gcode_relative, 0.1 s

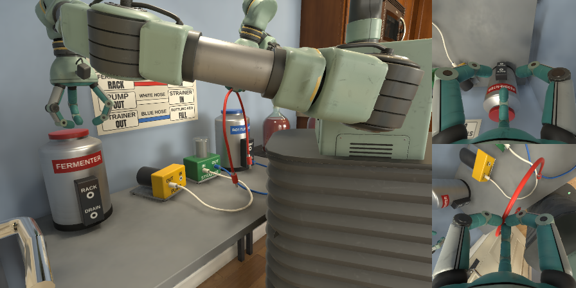R 346 -91 390, 34 0 -94, -92 17 -34, 6, tips 0 -12 133, 10 6 132, -5 7 132. L 618 226 332, 0 0 -100, -1 100 0, 44, tips 0 30 133, 26 -15 133, -26 -15 133. Base. Camera 140 642 410, 33 -91 -24, -94 -33 -4

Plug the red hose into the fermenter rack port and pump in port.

T1 G91 G1 X11.4 Y8.2 Z-1.7 A0.2 B-0.6 C-0.8 S0.0
T2 G91 G1 X0.0 Y0.0 Z0.0 A0.0 B0.0 C0.0 S44.7
